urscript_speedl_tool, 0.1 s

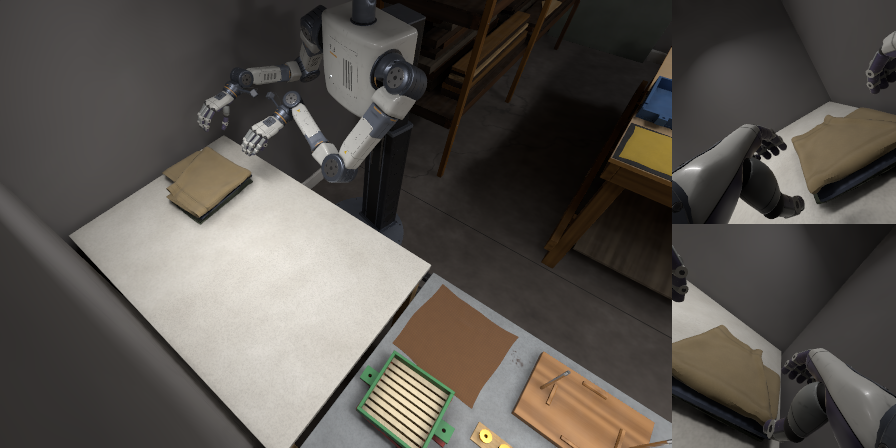R -491 910 1179, -31 87 -37, -56 -48 -67, 69, tips 15 5 125, 21 89 126, 4 89 125, -13 90 122, -27 89 109. L -320 911 1053, -44 86 -27, 56 49 67, 69, tips 15 -5 124, 21 -89 125, 4 -89 125, -13 -90 122, -27 -90 109. Base. Camera 1061, -1 80 61, 100 2 0

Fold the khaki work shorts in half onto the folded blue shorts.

speedl(in_tool([0.056, 0.058, -0.072, 0.15, 0.00, 0.03]), a=5) # right
rq_move(50) # right
set_thumb([0.000, -0.017, 0.000]) # right
set_index([0.000, 0.013, 0.000]) # right
set_middle([0.000, 0.013, 0.000]) # right
set_ring([0.000, 0.012, 0.000]) # right
set_little([-0.003, 0.016, -0.005]) # right
speedl(in_tool([-0.068, -0.058, -0.088, -0.13, -0.04, -0.03]), a=5) # left
rq_move(52) # left
set_thumb([0.000, 0.013, 0.000]) # left
set_index([0.000, -0.013, 0.000]) # left
set_middle([0.000, -0.015, 0.000]) # left
set_ring([0.000, -0.014, 0.000]) # left
set_little([0.000, 0.000, 0.000]) # left
set_base([0.000, 0.000, 0.00])
